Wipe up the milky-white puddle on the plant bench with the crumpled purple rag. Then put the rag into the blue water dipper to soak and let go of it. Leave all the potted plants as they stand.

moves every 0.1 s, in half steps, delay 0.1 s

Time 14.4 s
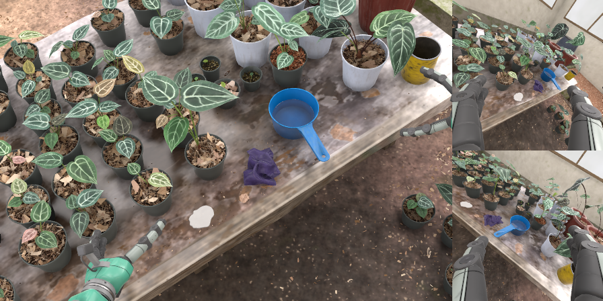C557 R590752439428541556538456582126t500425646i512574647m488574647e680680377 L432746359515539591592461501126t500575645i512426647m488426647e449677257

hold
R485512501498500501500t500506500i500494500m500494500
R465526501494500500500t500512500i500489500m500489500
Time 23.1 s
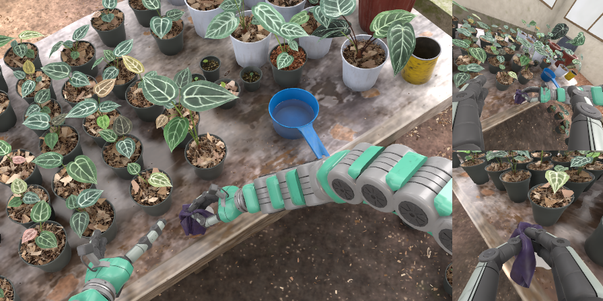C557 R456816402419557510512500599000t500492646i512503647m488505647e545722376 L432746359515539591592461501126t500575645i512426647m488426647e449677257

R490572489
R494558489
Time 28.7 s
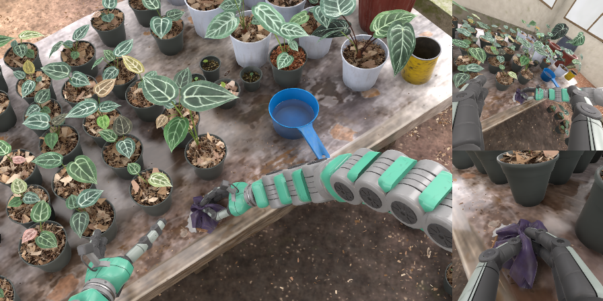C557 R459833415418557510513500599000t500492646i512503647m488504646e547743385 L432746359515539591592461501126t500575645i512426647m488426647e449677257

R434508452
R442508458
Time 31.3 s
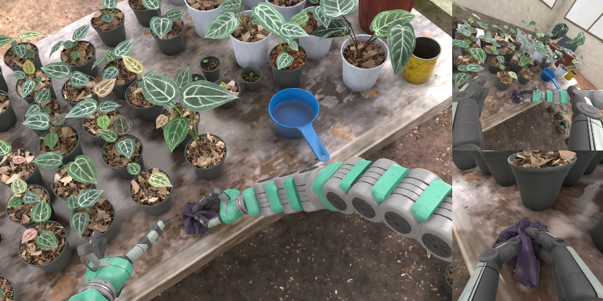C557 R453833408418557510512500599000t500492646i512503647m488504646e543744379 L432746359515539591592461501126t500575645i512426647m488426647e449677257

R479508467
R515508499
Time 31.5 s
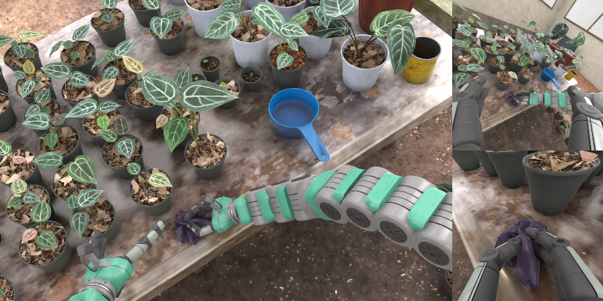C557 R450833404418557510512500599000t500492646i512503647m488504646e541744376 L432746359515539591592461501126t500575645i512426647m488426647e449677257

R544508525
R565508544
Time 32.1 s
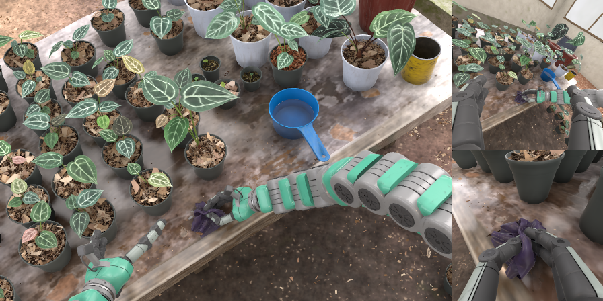C557 R465833413418556510513500599000t500492646i512503647m488504646e549741384 L432746359515539591592461501126t500575645i512426647m488426647e449677257

R473506463
R454506444
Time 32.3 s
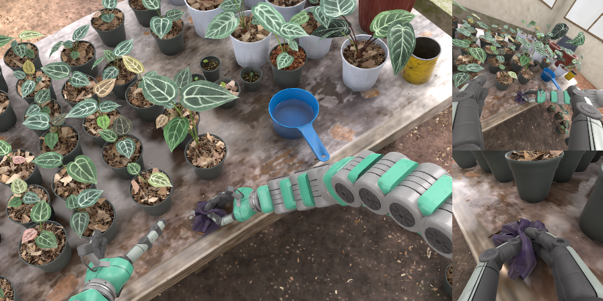C557 R463833410418557510512500599000t500492646i512503647m488504646e548741382 L432746359515539591592461501126t500575645i512426647m488426647e449677257

R451506442
R458506449 L500500500
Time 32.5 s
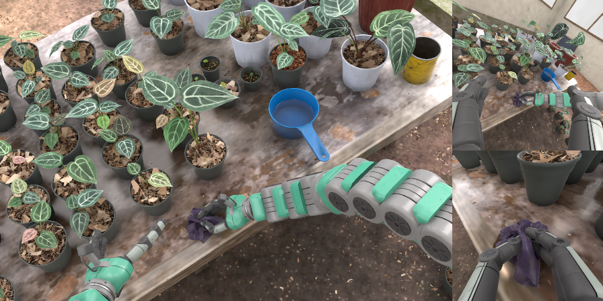C557 R459833405418557510512500599000t500492646i512503647m488504646e546741379 L432746359515539591592461501126t500575645i512426647m488426647e449677257

R472506465
R486506484
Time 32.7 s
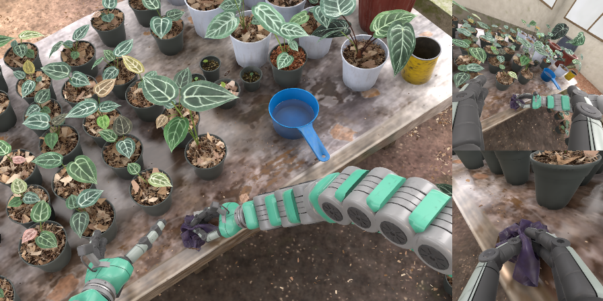C557 R454833400418557510512500599000t500492646i512503647m488504646e541741373 L432746359515539591592461501126t500575645i512426647m488426647e449677257

hold
hold
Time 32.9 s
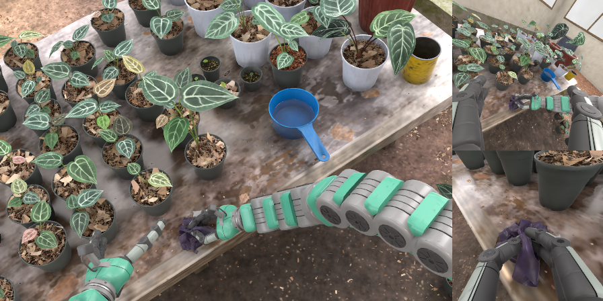C557 R454833399418557510512500599000t500492646i512503647m488504646e541741373 L432746359515539591592461501126t500575645i512426647m488426647e449677257

hold
R494504500
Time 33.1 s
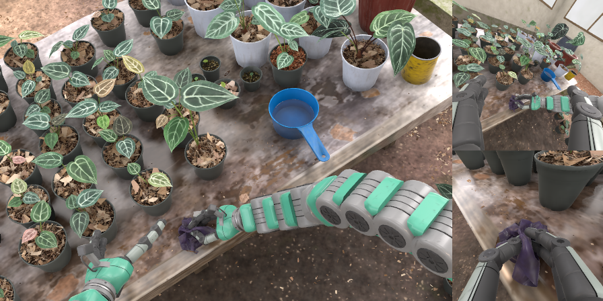C557 R454833399418557510512500599000t500492646i512503647m488504646e541741372 L432746359515539591592461501126t500575645i512426647m488426647e449677257

R469504514
R444504535
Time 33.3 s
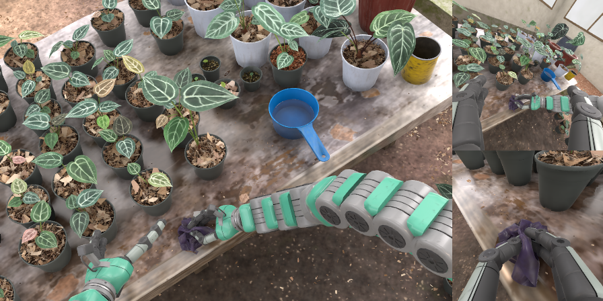C557 R453833400419557510512500599000t500492646i512503647m488504646e540741372 L432746359515539591592461501126t500575645i512426647m488426647e449677257

R457504561
R488506584
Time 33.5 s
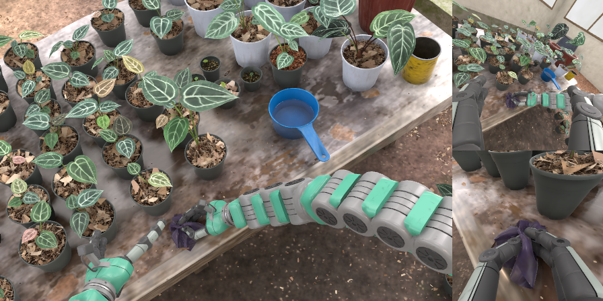C557 R446833406419557510512500599000t500492646i512503647m488504646e539747377 L432746359515539591592461501126t500575645i512426647m488426647e449677257

R531506587
R571506567 L500500500
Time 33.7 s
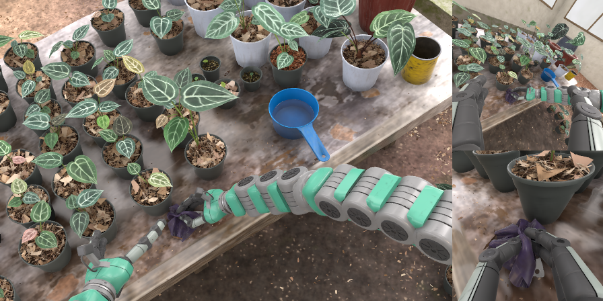C557 R446833413419557510512500599000t500492646i512503647m488504646e541749380 L432746359515539591592461501126t500575645i512426647m488426647e449677257

R592508529
R590506485 L500500500
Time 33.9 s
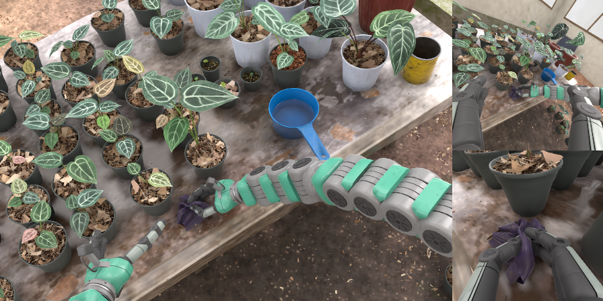C557 R455833420418557510512500599000t500492646i512503647m488504646e546748386 L432746359515539591592461501126t500575645i512426647m488426647e449677257

R563506443
R526508420
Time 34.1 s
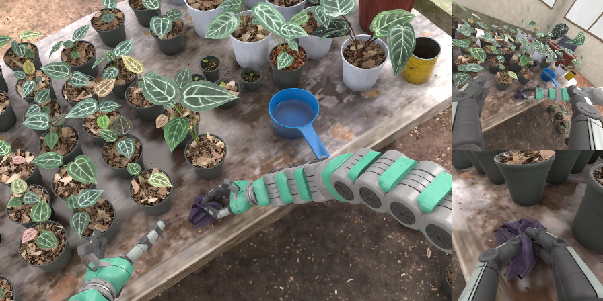C557 R465833414418556511513500599000t500492646i512503647m488504646e550741385 L432746359515539591592461501126t500575645i512426647m488426647e449677257

R479508418
R438508432 L500500500
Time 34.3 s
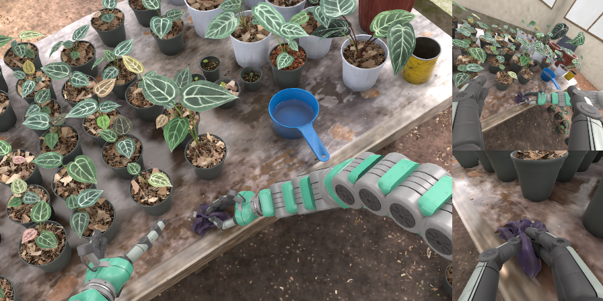C557 R464833406418556511513500599000t500492646i512503647m488504646e547740379 L432746359515539591592461501126t500575645i512426647m488426647e449677257

R414506469
R412508514
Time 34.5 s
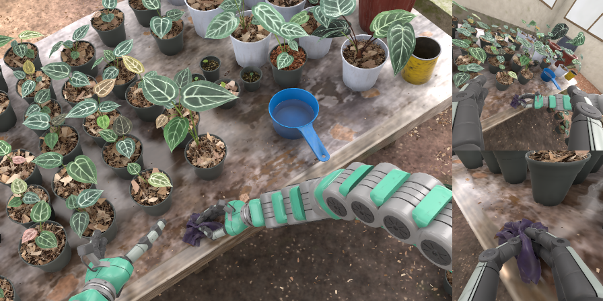C557 R457833402418557510512500599000t500492646i512503647m488504646e544740376 L432746359515539591592461501126t500575645i512426647m488426647e449677257

R442506553
R486506578
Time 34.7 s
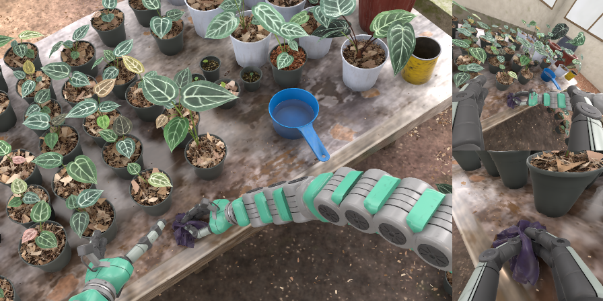C557 R447833407419557509512500599000t500492646i512503647m488504646e540746377 L432746359515539591592461502126t500575645i512426647m488426647e449677257

R534506577
R571506555 L500500500
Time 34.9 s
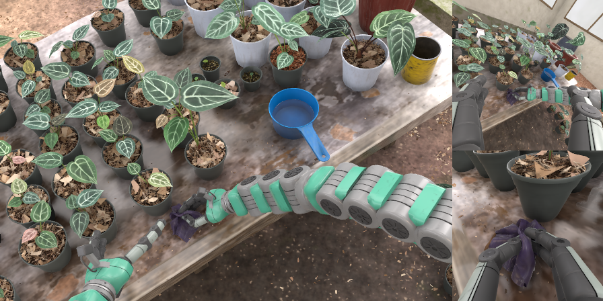C557 R448833413419557510512500599000t500492646i512503647m488504646e542748381 L432746359515539591592461501126t500575645i512426647m488426647e449677257

R583508515
R575508471
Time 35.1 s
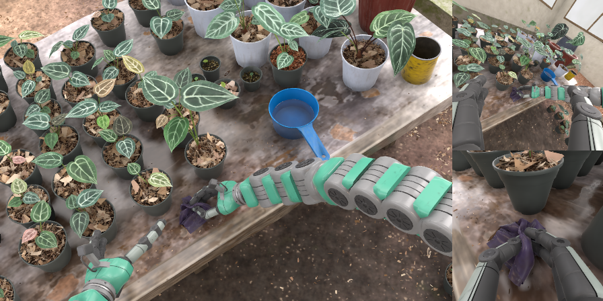C557 R457833418418557510512500599000t500492646i512503647m488504646e546747385 L432746359515539591592461501126t500575645i512426647m488426647e449677257

R541506438
R501508426 L500500500
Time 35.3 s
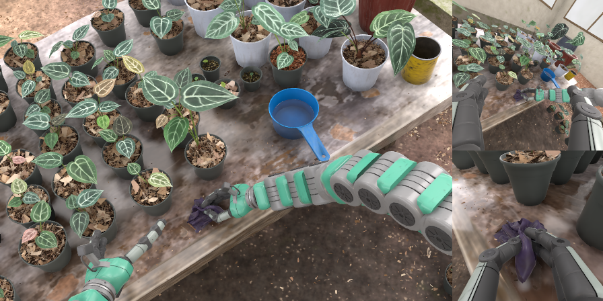C557 R464833414418556511513500599000t500492646i512503647m488504646e549743385 L432746359515539591592461501126t500575645i512426647m488426647e449677257

R458508438
R430508462
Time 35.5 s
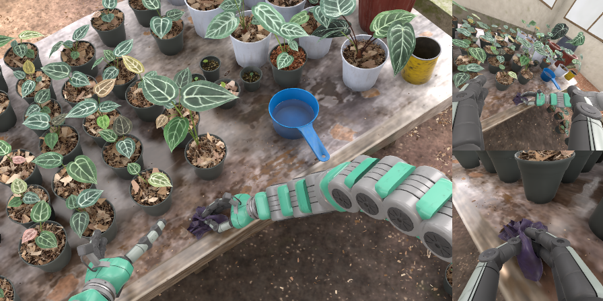C557 R460833405418556511513500599000t500492646i512503647m488504646e545741378 L432746359515539591592461501126t500575645i512426647m488426647e449677257

R429506501
R442506536 L501500502
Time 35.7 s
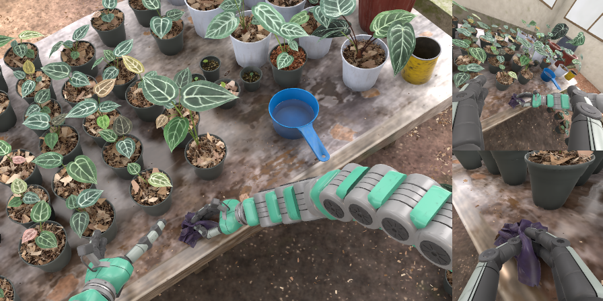C557 R454833404418557510512500599000t500492646i512503647m488504646e543741376 L432746359515539591592461501126t500575645i512426647m488426647e449677257

R482506559 L501500502
R519506565
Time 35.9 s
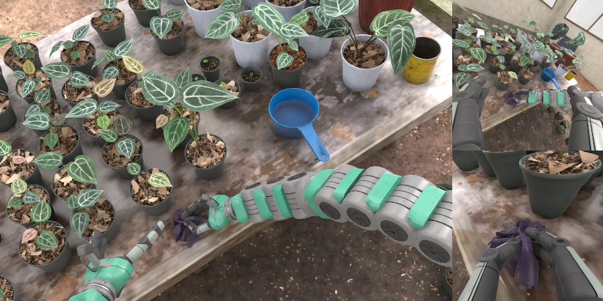C557 R449833410419557510512500599000t500492646i512503647m488504646e542747380 L432746359515539591592461501126t500575645i512426647m488426647e449677257

R545506542
R558506502 L500500500
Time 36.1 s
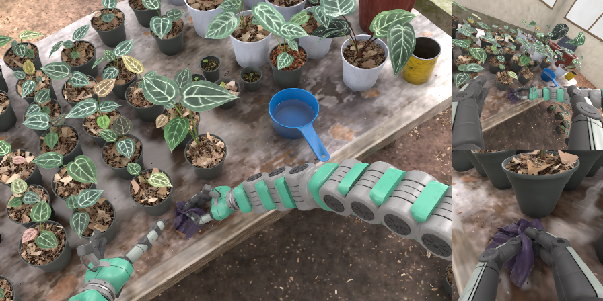C557 R452833415418557510512500599000t500492646i512503647m488504646e543747382 L432746359515539591592461501126t500575645i512426647m488426647e449677257

R535506473
R501506458
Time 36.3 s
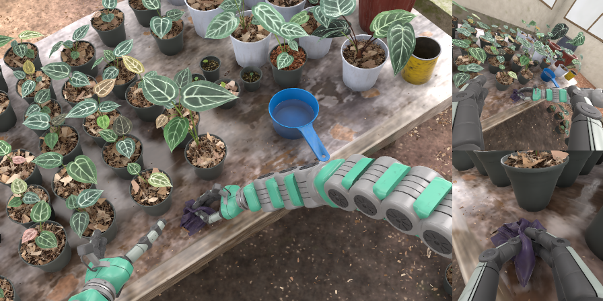C557 R458833414418557510513500599000t500492646i512503647m488504646e546745383 L432746359515539591592461501126t500575645i512426647m488426647e449677257

R479506473
R470508499 L500500500
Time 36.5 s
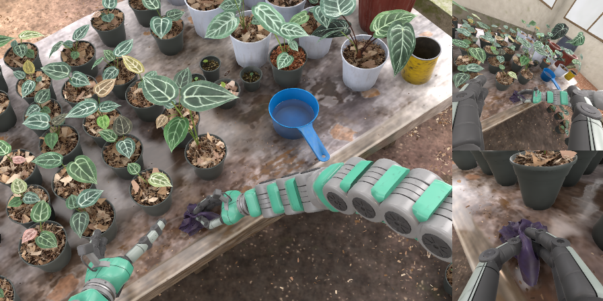C557 R456833409418557510512500599000t500492646i512503647m488504646e545743381 L432746359515539591592461501126t500575645i512426647m488426647e449677257

R485508513
R509506514
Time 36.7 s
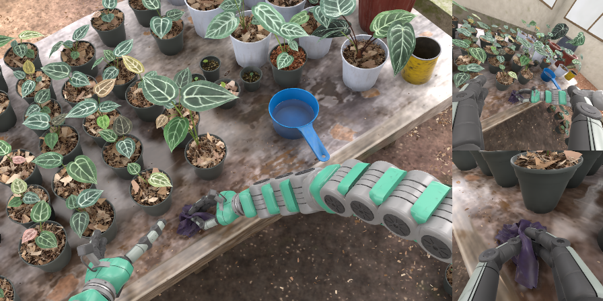C557 R453833410418557510512500599000t500492646i512503647m488504646e543744380 L432746359515539591592461501126t500575645i512426647m488426647e449677257

R515506512
L500500500
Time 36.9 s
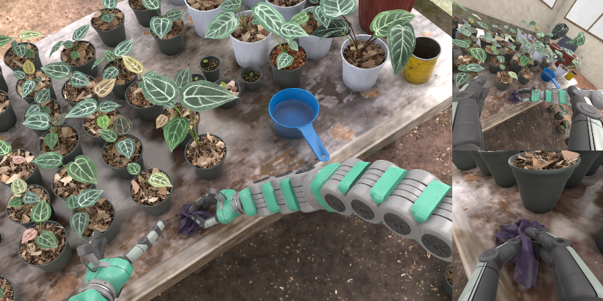C557 R454833411418557510512500599000t500492646i512503647m488504646e544745381 L432746359515539591592461501126t500575645i512426647m488426647e449677257

R505506503
hold
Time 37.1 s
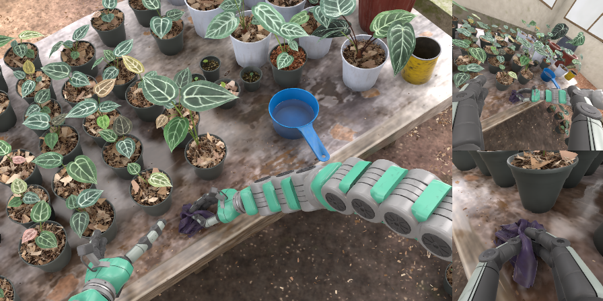C557 R455833412418557510512500599000t500492646i512503647m488504646e544745381 L432746359515539591592461501126t500575645i512426647m488426647e449677257

hold
R505478503499504498500
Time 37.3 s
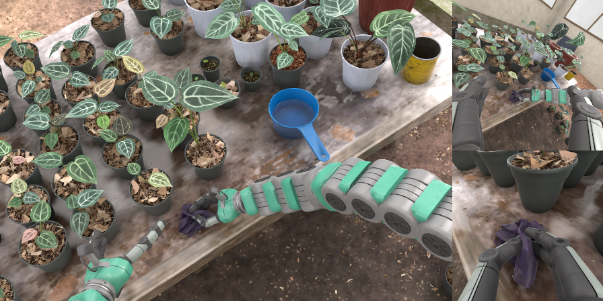C557 R455833412418557510512500599000t500492646i512503647m488504646e544745382 L432746359515539591592461501126t500575645i512426647m488426647e449677257

R506448504499506498500
R504420505500508500500
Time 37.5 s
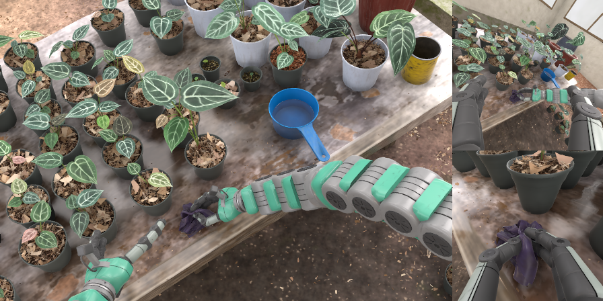C557 R455828412419557512515500599000t500492646i512503647m488504646e544739381 L432746359515539591592461501126t500575645i512426647m488426647e449677257

R507404508499510498500 L501500502
R518402515499510498500
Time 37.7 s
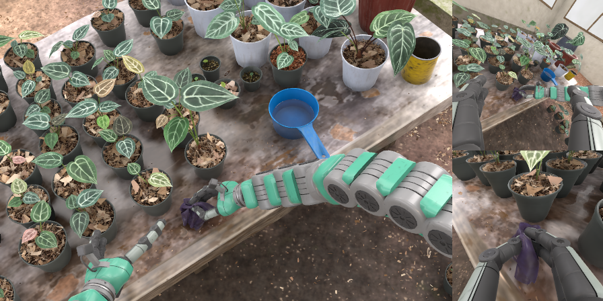C557 R456818413419557515518500598000t500492646i512503647m488504646e545728380 L432746359515539591592461501126t500575645i512426647m488426647e449677257

R528400527499510498500
R541412535499510498500
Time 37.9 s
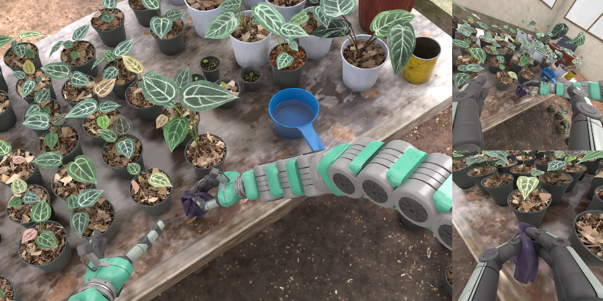C557 R459807416420557518522500598000t500492646i512503647m488504646e548718380 L432746359515539591592461501126t500575645i512426647m488426647e449677257

R551420546499510498500
R561436556499510498500
